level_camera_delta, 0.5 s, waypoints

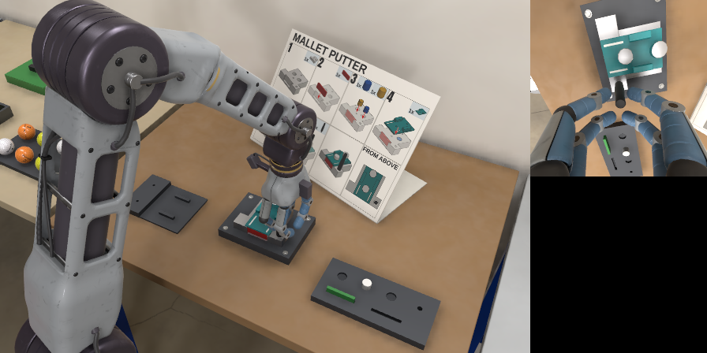R 34 755 702, 2 100 1, 63 -2 78, 20, tips 18 -17 147, 18 19 146, -18 12 144, -18 -11 144. Base. Camera 842, -1 67 74, 100 1 0

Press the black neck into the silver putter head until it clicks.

R490427489500500500531t500485500i500515500m500521502r500478502 B500500500
